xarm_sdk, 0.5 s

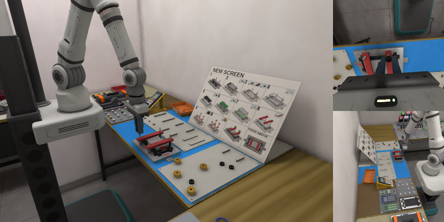R 243 -319 906, 0 0 -100, -1 100 0, 17. Base. Camera -90 -1068 1305, 49 79 -37, 84 -54 -3
arm.set_servo_cartesian([242.9, -319.2, 906.0, -179.9, 0.1, -179.7])
arm.set_gripper_position(130)
base.move(0.0, 0.0, 0.0)

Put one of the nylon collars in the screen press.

arm.set_servo_cartesian([242.7, -319.1, 896.8, -179.9, 0.1, -179.7])
arm.set_gripper_position(101)
base.move(0.1, 0.0, 0.0)
